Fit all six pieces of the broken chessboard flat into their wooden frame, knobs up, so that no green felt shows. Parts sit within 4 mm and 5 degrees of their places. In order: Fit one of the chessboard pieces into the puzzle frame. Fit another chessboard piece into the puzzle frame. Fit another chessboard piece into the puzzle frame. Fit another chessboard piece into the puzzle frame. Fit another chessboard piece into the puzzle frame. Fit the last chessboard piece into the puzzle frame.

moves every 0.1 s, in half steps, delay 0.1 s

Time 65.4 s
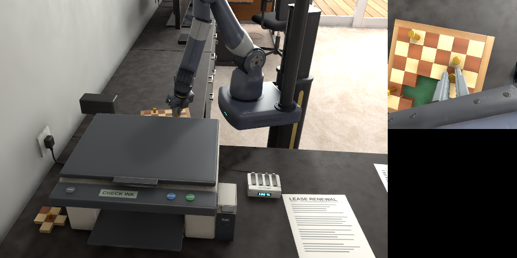C533 R482706593479594526581502558013e512568586

R502502501
R502506501
R502506501
R502504501
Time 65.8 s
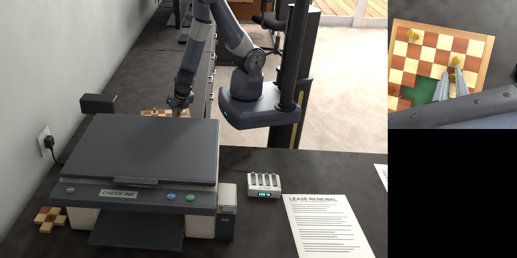C533 R482707593480594526581502558013e511569586

hold
hold
R500500500500500500510
R500500500500500500508
hold
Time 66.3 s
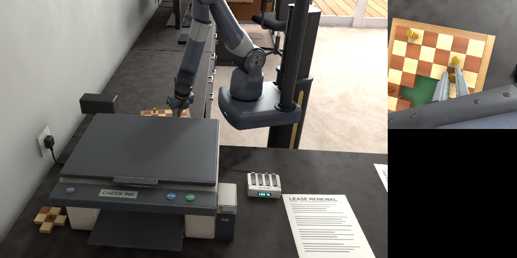C533 R482707593480594526581501558022e511569586

R502500501
hold
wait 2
R502490501e500490500
R502474501e500474500
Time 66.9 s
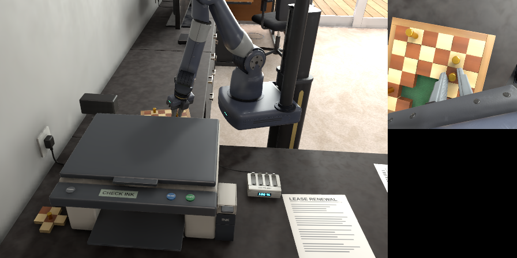C533 R482706593480594526581501558021e511569586

R499458502e503460503
R499448502e509452505
R502448501e507452504
R502456501e502456501
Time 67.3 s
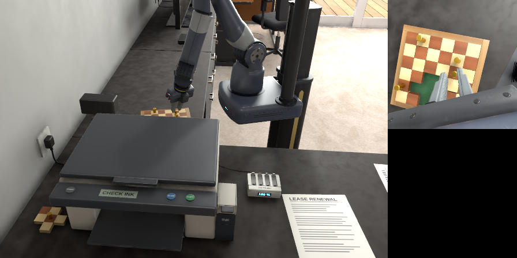C533 R482696593480594526581502558021e513559586

R500462500e498462499
R500466500e496464499
R502474501e487472494
hold
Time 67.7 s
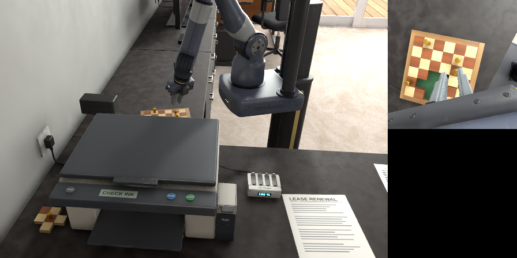C533 R482688593479594526581502558021e511551586

hold
hold
hold
hold
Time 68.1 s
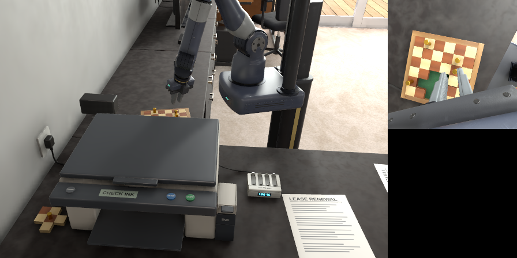C533 R482688593480594526581501558021e511551586

R499488502500500500519
R497474497500498500500
R495456488500488500500
R491440477502474501500
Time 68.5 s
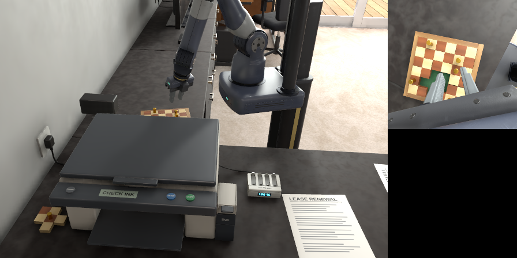C533 R481683591479594526579501561040e516547587

R490434462502460501500
R489438451502448501500
R490446444503442503500
R490452438503442503500
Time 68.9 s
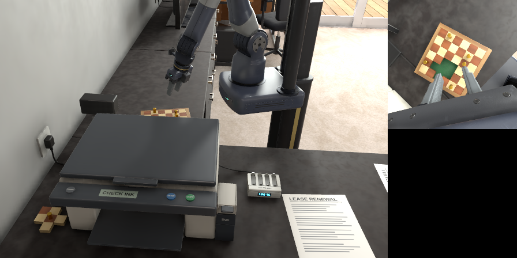C533 R479669581469593517551501586040e530539591

R491456434500442503500
R495460432500442503500
R498464429500442503500
R499468425500442503500
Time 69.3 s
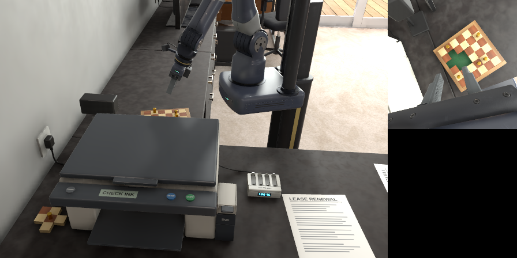C533 R478660565462592503509501600040e539537592

R500472426500442503500
R502474428500444503500
R505478430497446503500
R506480431497448503500
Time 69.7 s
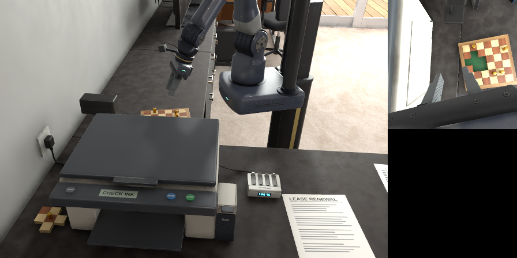C533 R479655549462591486467500594040e542536592

R507482434499450502500
R510484437499454502500
R511486438497454503500
R510488440496454502500
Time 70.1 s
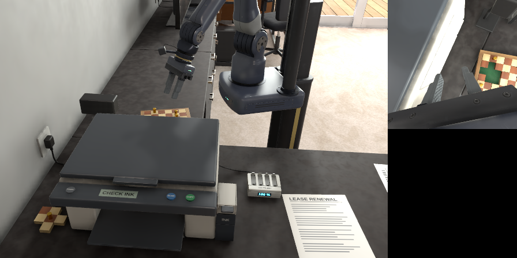C533 R481651534467590472436500577040e542536591

R513490440497454500500
R514490438499452502500
R515490434497450503500
R518490431496446502500
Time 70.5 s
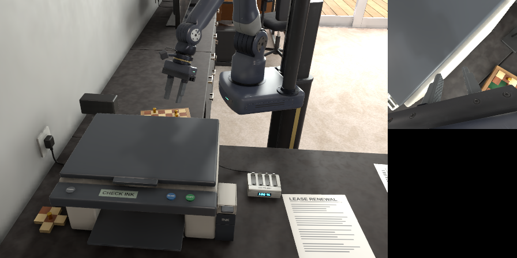C533 R484649520478589461413500549040e539538587

R520490428497444500500
R520492428497444500500
R524494426494442500500
R525496429494446500500
